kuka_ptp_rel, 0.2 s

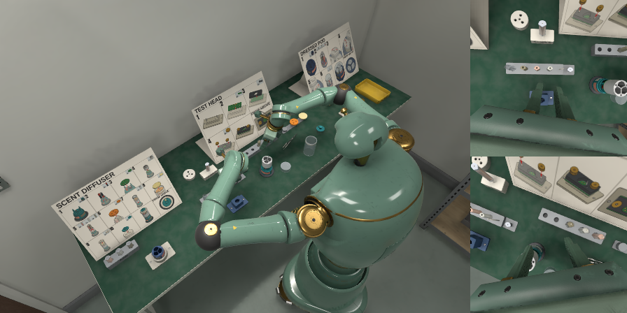R joints 103 16 -88 95 -128 94 18, 526 19 986, 26 19 -95, 57 -82 -1, 62. L joints 124 66 -109 128 -122 87 26, 465 263 1004, 34 -7 -94, -21 -98 0, 24. Torso joints 277. Base. Camera -145 656 2090, 50 -35 -79, -63 -78 -6

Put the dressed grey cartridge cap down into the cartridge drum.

R: PTP_REL {A1 -0.82, A2 1.05, A3 -0.21, A4 -4.86, A5 4.34, A6 -2.84, A7 -12.93}
